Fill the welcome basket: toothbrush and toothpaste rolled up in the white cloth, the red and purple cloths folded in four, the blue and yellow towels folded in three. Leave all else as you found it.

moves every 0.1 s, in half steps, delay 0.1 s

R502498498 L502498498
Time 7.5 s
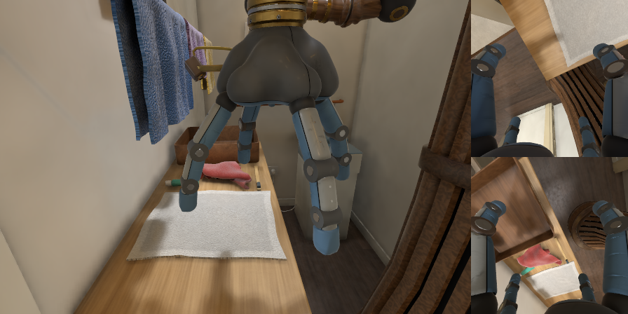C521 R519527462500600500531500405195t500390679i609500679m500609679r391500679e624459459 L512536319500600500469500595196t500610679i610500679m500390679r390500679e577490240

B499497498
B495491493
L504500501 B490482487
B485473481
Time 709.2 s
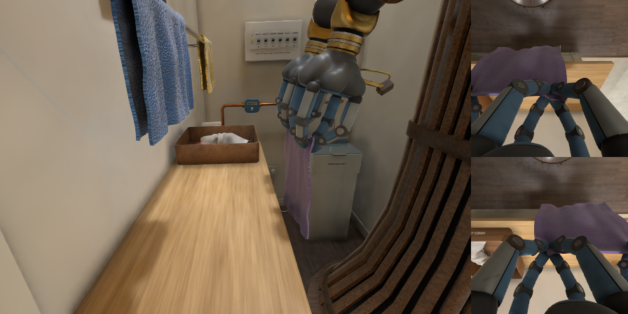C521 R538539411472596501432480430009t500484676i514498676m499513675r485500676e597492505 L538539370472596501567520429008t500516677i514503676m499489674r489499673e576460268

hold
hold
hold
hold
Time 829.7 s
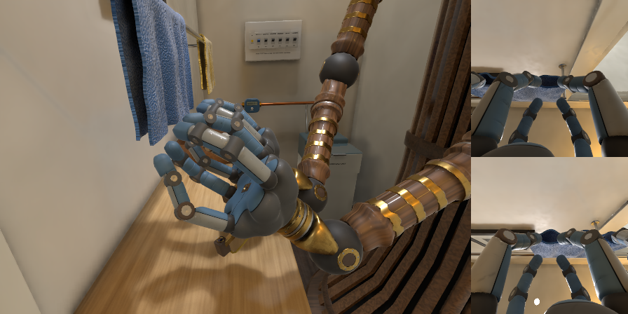C521 R482523362423436501545446429048t500466680i533500679m500534679r467500679e576506435 L482523324423436501454555430048t500534679i534500679m500466679r466500679e625518347

R484488501500500508500 L487490502500500510500
R489486502500500508500 L492488500500500510500
R495486503500502508500 L496488501500500508500
R500486502498500508500 L502488502498500508500
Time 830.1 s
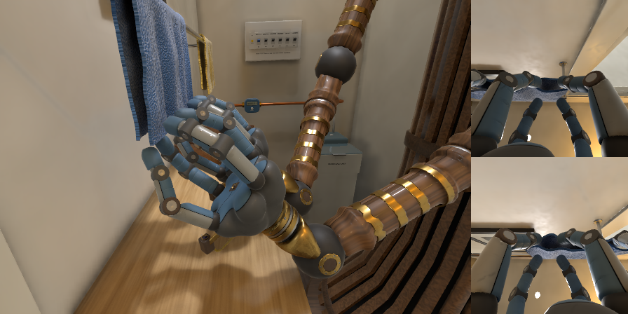C521 R479521362428430500548450428048t500466680i533500679m500534679r467500679e572503430 L479520324428431501450551430048t500534679i534500679m500466679r466500679e619519346

R504488503498500508500 L504488503498500508500
R504486503500500508500 L502488502500500508500
R504486503500500508500 L500486502500500508500
R501486504499500506500 L502486502501500506500
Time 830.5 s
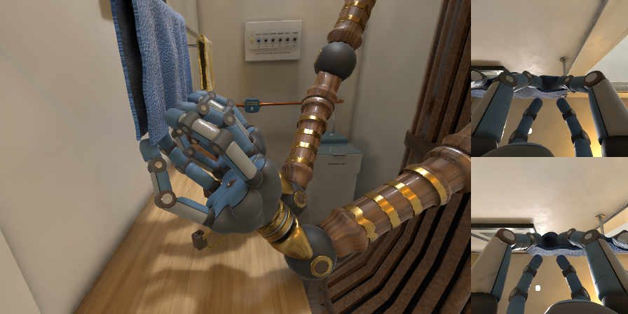C521 R479518362432426500552452429048t500466680i533500679m500534679r467500679e570500427 L479518324432427501447548430048t500534679i534500679m500466679r466500679e616519345

R502484502499500506500 L504486503499500506500
R504484503499500506500 L504486503499500506500
R504486503501500506500 L502486502501500506500
R503486505501502506500 L502486502501500506500
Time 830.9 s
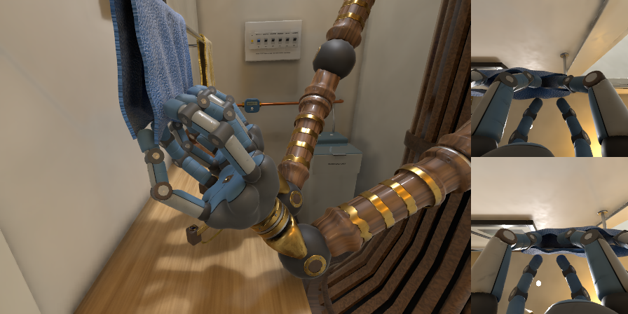C521 R479516362435424500553454429048t500466680i533500679m500534679r467500679e569499425 L480516324435424501445546430048t500534679i534500679m500466679r466500679e614519345

R504486503 L504488503
R504488503500500502500 L504490503499500504500
hold
R503496505500500502500 L502496502
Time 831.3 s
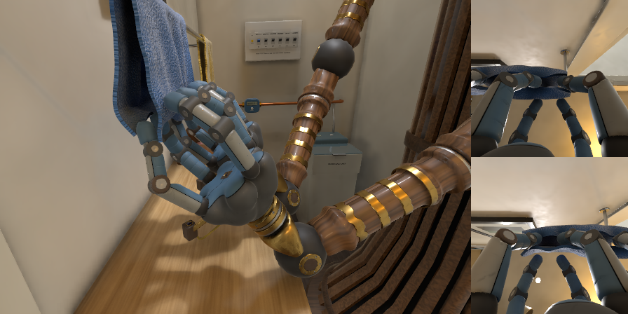C521 R479514362437423501554455428048t500466680i533500679m500534679r467500679e568499426 L480514324437422501444545430048t500534679i534500679m500466679r466500679e614519345

hold
hold
hold
hold
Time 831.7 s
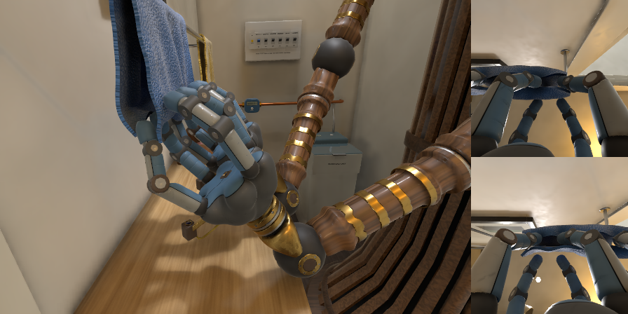C521 R479514362437422501554456428048t500466680i533500679m500534679r467500679e568498425 L480514324437422501444545430048t500534679i534500679m500466679r466500679e613519345

R504496503 L503496505
R505494503
hold
hold
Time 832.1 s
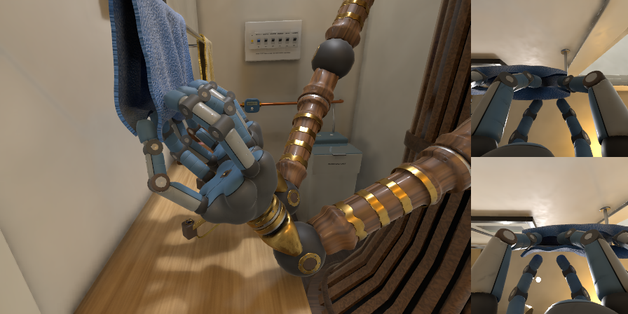C521 R479513362437422501554456428048t500466680i533500679m500534679r467500679e568499426 L480514324437422501444545430048t500534679i534500679m500466679r466500679e614519345

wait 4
R503498505t500502499i498500499m500499499r501500499 Lt500498500i498500500m500503500r502500500
Rt500505498i493500498m500494498r506500498 Lt500497499i496500498m500505498r504500498
R504500503t500509496i488500495m500488495r512500495 Lt500493497i489500496m500511495r511500496
R504500503t500512495i483500492m500483493r516500493 L502500500t500489495i483500493m500517492r517500493
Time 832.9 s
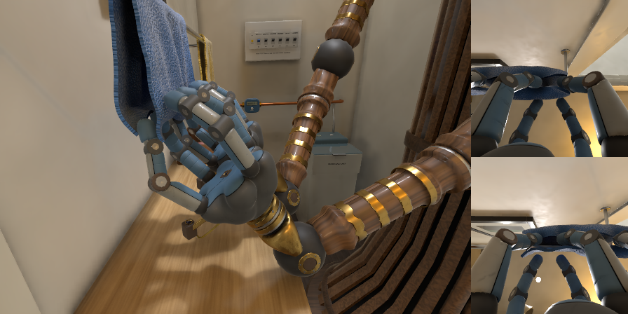C521 R479514362437422501554456428037t500472677i527500677m500528677r472500677e569499425 L480514324437422501444545430039t500530677i529500677m500472677r471500677e614519345

Rt500510496m500486494r514500494 Lt500490496i486500494r514500494
R504498503i492500496 L504500501i491500496r509500496
R504500503t500503499i496500499 L504500503t500496499m500504499
Rt500502500i496500500m500497499r503500500 Li496499499m501504500r503500500
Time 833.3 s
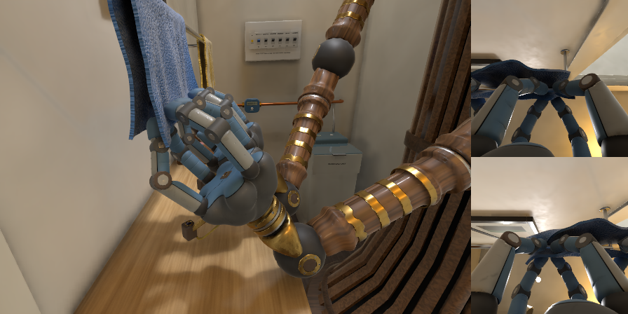C521 R480514362437422501554456428015t500481674i515499671m499516672r485500671e569498424 L480514324437422501444545430017t500520674i517501672m499484672r485500671e613519345

R505498503t500502500 L502500502t500498500i496499499m501504499r502500500
Rt500503500i496501499m501496499 L504500501t500498500i495499499m501504499r503500500
R505498505t500503499i496501498m501495498r504500498 Lt500497500i495499498m501505498r503500499
R505498503500498498500t500504499i495501498m501494498 L505498503500498498500i494499498
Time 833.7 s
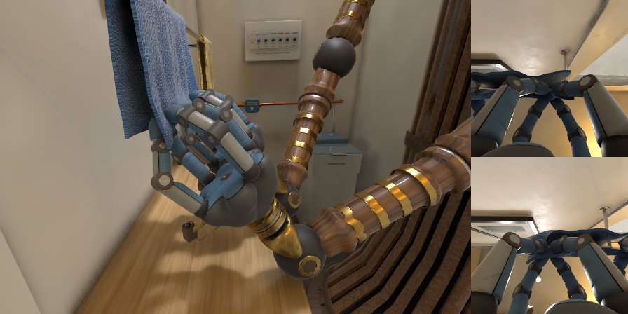C521 R480515362437422501554456428014t500482674i514499673m499516673r486500672e569499425 L480515324437422501444545430015t500519674i516501673m499485673r486500672e613519345

R505500503r505500498 Lt500497499m501506498r503500499
L506500501t500497499i493499497m501506498r504500499
R505498503498500500500t500504498i494501497m501494497r505499498 Lt500496499
R505498503m501493497r506499498 L504500501m501507497r504501498
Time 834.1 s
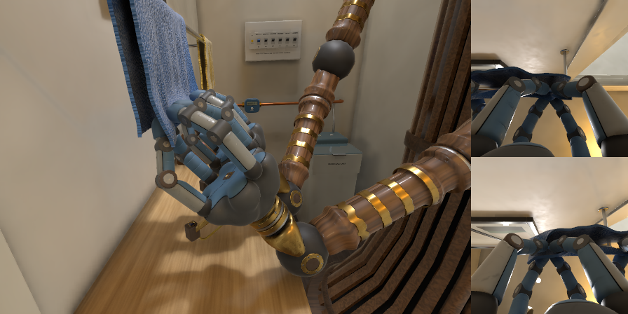C521 R480515362436423500554455429012t500484675i514499673m499515673r486501673e569500426 L481515324436423500445545430013t500518675i516502674m499485673r487499672e615519345

R505498503i493501497 L504498501498500498500i492498497r505501498
R505498503500500498500 L506498501t500496498m501508497
R507498504t500504498 L508498502t500495498i492498496
R507498506t500505498r506499497 Li491498496m502508496r506501498
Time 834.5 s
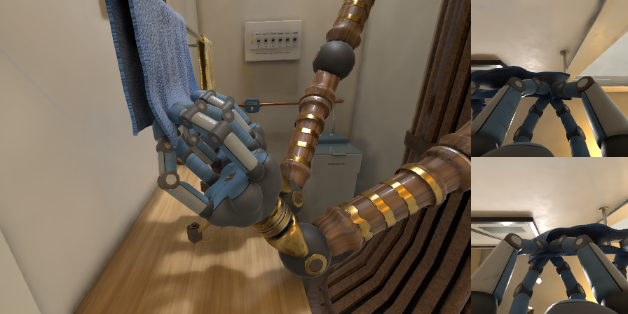C521 R481515362435424501554454429011t500484675i513499674m499514674r487501673e570501428 L481515324435424501446545429012t500517675i515502675m498486674r488499673e616519345

R505496505500500498500m501493496 L506496501500500498500i491498495m502509495r506501497
R505498503i493501496 L506498501t500495497r507501497
Rr507498497 L506498501t500494497i490498495
R505496503 L504498501500500498500
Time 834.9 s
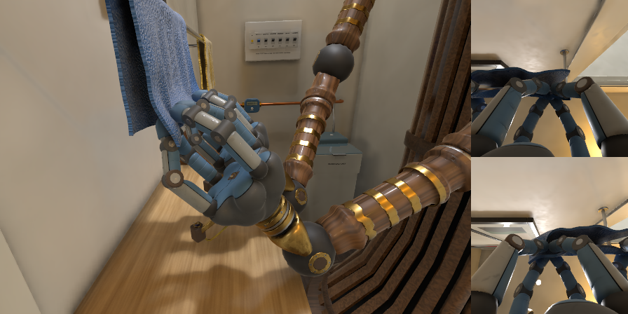C521 R482515362435424500553454429010t500485675i513498673m498514674r487502673e571502430 L482515324435424501446546430011t500516675i515502675m498486674r488499673e617519346

Rt500505498m502492497
R503498505i492502496 Lm502509495
Rm502492496 Lm502510495
Rt500505497i491502496r508498496 Lt500494497
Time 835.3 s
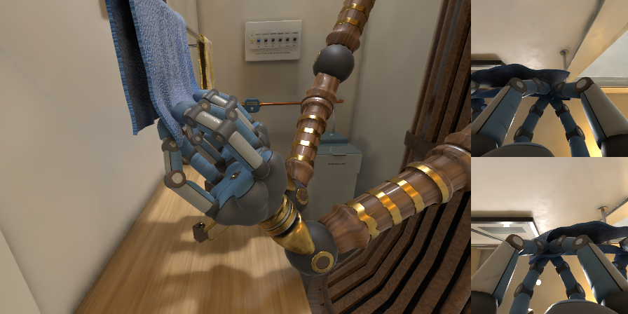C521 R482515362435424500553454429009t500485675i513498674m499513674r487502674e571502431 L482515324434425500446547430010t500516676i515502675m498486674r488499673e618519346

Rt500506497m501492495 Lr507501496
hold
Rm502491495
Ri491502495 Lt500494497i489498495
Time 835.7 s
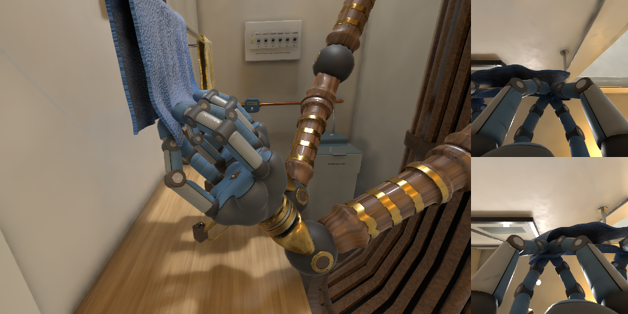C521 R482515362435424500553454429008t500486676i513498674m498513674r487503674e571502431 L482515324434425500446547430009t500515676i514502676m498486675r488498674e618519346

Rr509497495
Li489498494r508502496
Lm502511495
hold
R507496504498500498500 L508496502t500494496
R516496503499502496500 L514496501500500498500i489497494m502510494r509502496
R522498504499502494500 L520496500499500494500m502510494
R527498506500500492500 L527496499500500492500
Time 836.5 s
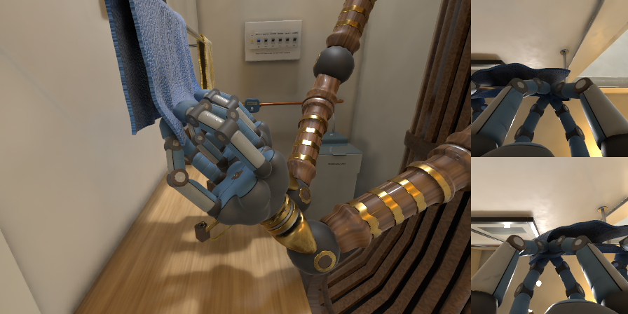C521 R484515362433426501552452429008t500486676i513498674m498513674r487503674e574505434 L484515324433426501447547430009t500516676i514503676m498487675r488498674e622519347

R529496506500500490500 L529496500500500492500
R530496504500500490500 L529498500500500492500t500493496
R530494504500500490500 L529498500500500490500
R532496504500500490500 L531496500500500488500
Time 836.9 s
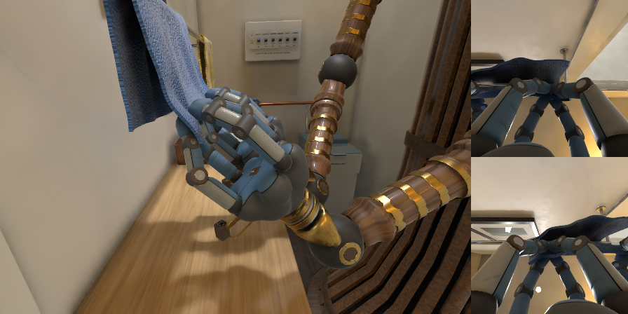C521 R489515362427431501548448429008t500485676i513498674m498513674r487503674e581510443 L489515324428431501450551430009t500516676i515503676m498487675r488498674e632518349

R534496505500500488500 L533494500500500488500
R534494505501500486500 L535494501500500488500
R530494504500500488500 L531496500500500488500
R524496503500500492500 L524496501500498490500
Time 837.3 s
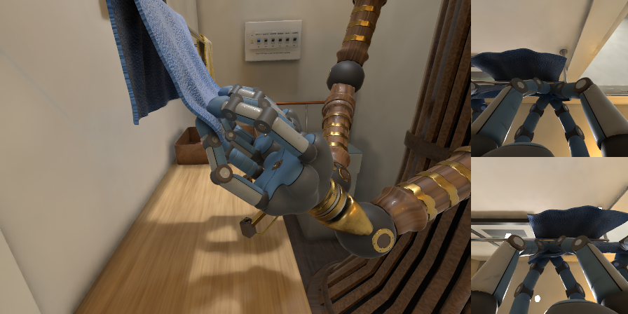C521 R496514362421439501542444429008t500485676i513498675m498513674r487503674e591514449 L496514324422438501455555430009t500516676i515503676m498487675r489498674e643515351

R513496505 L514496501
L504498499500500498500
L500500500
hold
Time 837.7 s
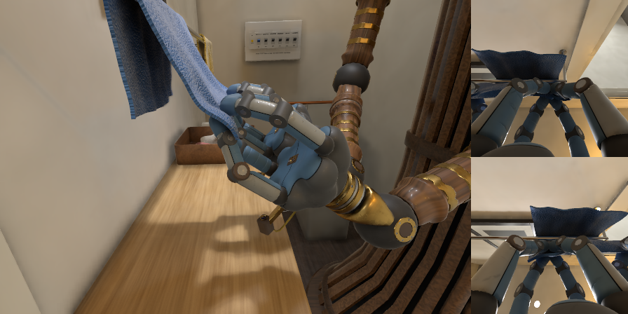C521 R498514362419441501541443429008t500485676i513498675m498513674r487503674e593515450 L498514324419441501457557430009t500516676i515503676m499487675r489498674e646515352

hold
hold
hold
hold
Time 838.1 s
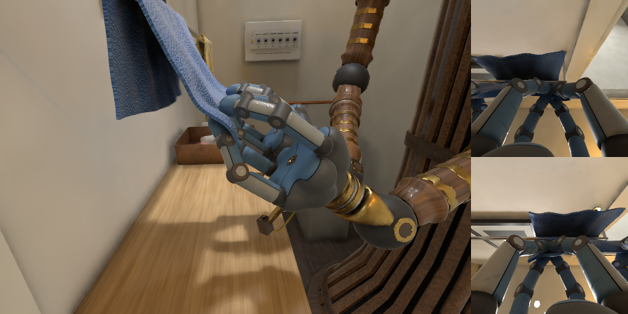C521 R498514362419441501541443429008t500485676i513498675m498513674r487503674e593515450 L498514324419441501457557430009t500516676i515503676m499487675r489498674e646515352

hold
hold
hold
hold
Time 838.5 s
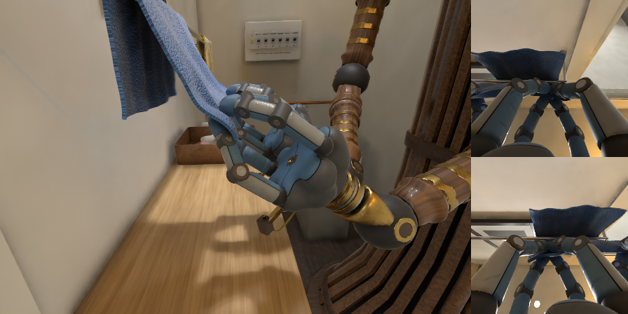C521 R498514362419441501541443429008t500485676i513498675m498513674r487503674e593515450 L498514324419441501457557430009t500516676i515503676m499487675r489498674e646515352

hold
hold
hold
hold
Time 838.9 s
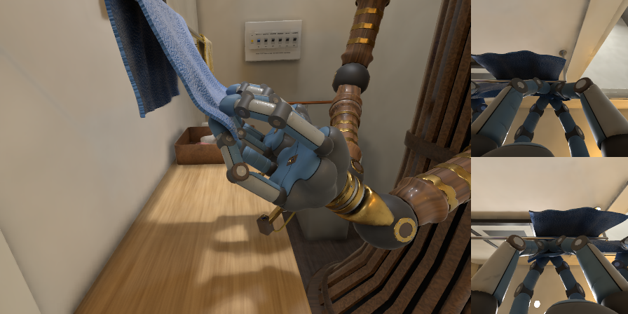C521 R498514362419441501541443429008t500485676i513498675m498513674r487503674e593515450 L498514324419441501457557430009t500516676i515503676m499487675r489498674e646515352

hold
hold
hold
hold
